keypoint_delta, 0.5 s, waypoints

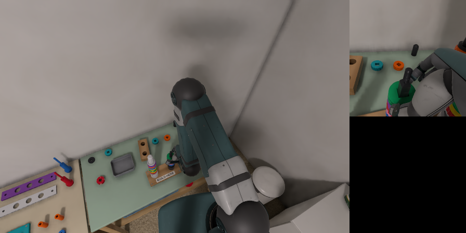R -18 874 419, -47 88 9, 20 0 98, 26, tips 16 19 124, 15 74 125, 6 44 63. Base. Camera 1033, 0 78 63, 100 0 0

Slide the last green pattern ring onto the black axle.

R500500500498500490502500510t500493500i500507500m500499506 B500500500
